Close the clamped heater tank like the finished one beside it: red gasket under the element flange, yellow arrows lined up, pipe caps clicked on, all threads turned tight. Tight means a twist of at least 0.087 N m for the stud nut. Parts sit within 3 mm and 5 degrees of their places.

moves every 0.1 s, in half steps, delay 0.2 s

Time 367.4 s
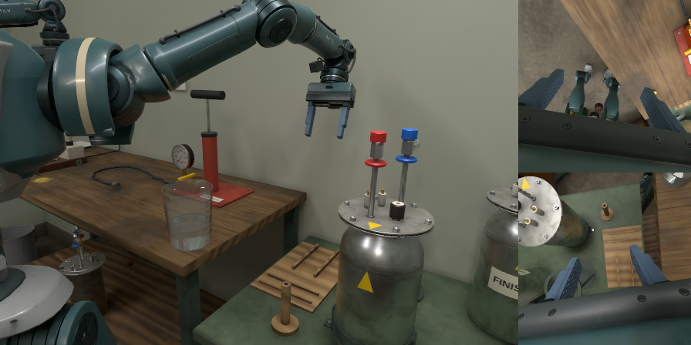C517 R538539458480590462413501549070e503478418 L364518496501600500599499510110e305476448

R500496510500498500500
R500500500
hold
hold
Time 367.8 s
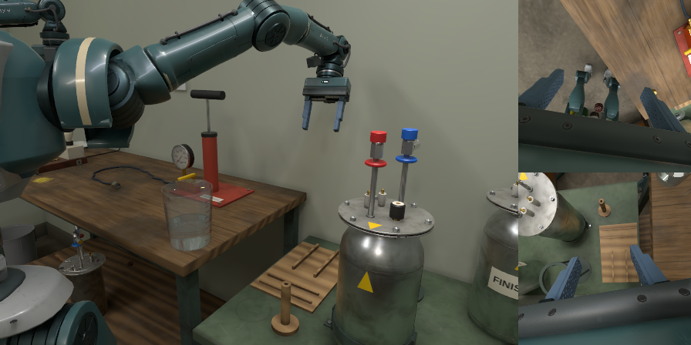C517 R537537463481590462411500546070e501479426 L364518496501600500599499510110e305476448

hold
hold
hold
hold
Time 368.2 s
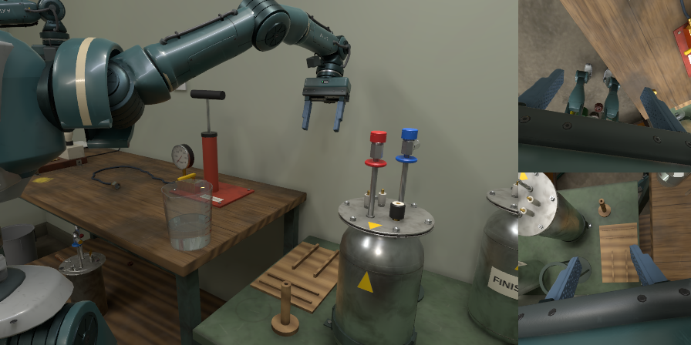C517 R537537463481590462411500546070e501479425 L364518496501600500599499510110e305476448

hold
hold
hold
hold
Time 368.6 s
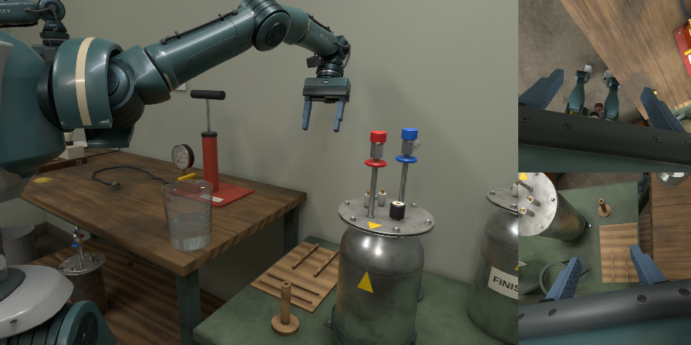C517 R537537463481590462411500546070e501479425 L364518496501600500599499510110e305476448

done
